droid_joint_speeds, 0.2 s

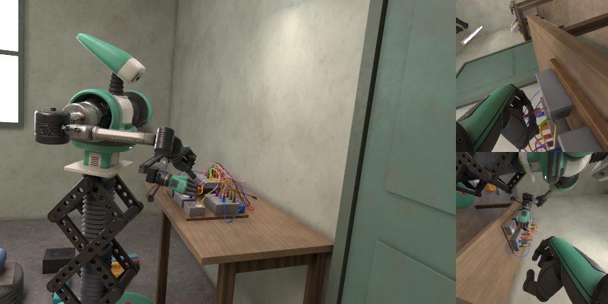R joints -37 87 39 97 -32 73 43, 437 -347 261, 61 40 -68, -46 88 11, 10, tips 17 30 106, 17 65 108, 6 43 74, -10 40 66, -21 39 60. L joints 36 31 -89 119 -45 -81 17, 406 23 88, 81 48 -34, -54 84 -11, 0, tips 18 -36 106, 19 -56 108, 6 -46 62, -10 -43 55, -22 -42 51. Torso joints 311. Base. Camera 629 -1524 545, -7 98 -16, 99 9 9

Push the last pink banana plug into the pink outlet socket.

[0.00, 0.00, 0.00, 0.00, 0.00, 0.00, 0.00, 0.90, 0.000, 0.000, 0.000, 0.000, 0.000, 0.000, 0.000, 0.000, 0.000, 0.000, 0.000, 0.000, 0.000, 0.000, 0.000, -0.03, 0.01, -0.02, -0.06, -0.05, 0.04, 0.06, 1.00, 0.000, 0.000, 0.000, 0.000, 0.000, 0.000, 0.000, 0.000, 0.000, 0.000, 0.000, 0.000, 0.000, 0.000, 0.000, 0.000, 0.000, 0.000, 0.00]
